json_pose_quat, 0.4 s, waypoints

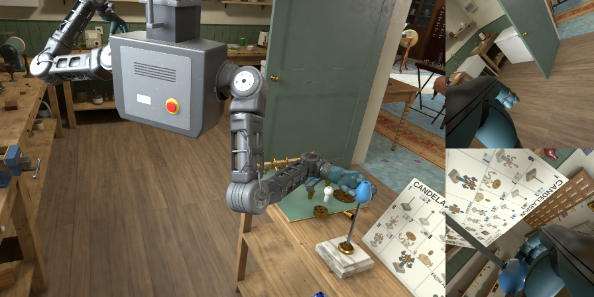R 122 -635 281, -84 -53 14, 53 -85 -4, 44, tips 15 17 124, 24 76 125, 6 75 125, -10 43 56. L 325 501 572, 0 0 -100, -100 0 0, 96, tips 15 12 123, 21 -106 124, 4 -106 125, -13 -107 122. Base. Camera -868 -587 861, 81 37 -46, 44 -90 6
{"right": {"position": [0.122, -0.635, 0.281], "rotation": [0.195, 0.627, 0.197, -0.728], "gripper": 0.044, "thumb": [0.015, 0.017, 0.124], "index": [0.024, 0.076, 0.125], "middle": [0.006, 0.075, 0.125], "ring": [-0.010, 0.043, 0.056]}, "left": {"position": [0.325, 0.501, 0.572], "rotation": [0.000, -0.707, 0.707, 0.000], "gripper": 0.096, "thumb": [0.015, 0.012, 0.123], "index": [0.021, -0.106, 0.124], "middle": [0.004, -0.106, 0.125], "ring": [-0.013, -0.107, 0.122]}, "base": [0.000, 0.000, 0.000]}

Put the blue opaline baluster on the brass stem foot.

{"right": {"position": [0.122, -0.636, 0.274], "gripper": 0.029, "thumb": [0.015, 0.036, 0.120], "index": [0.023, 0.066, 0.124], "middle": [0.006, 0.064, 0.122]}}
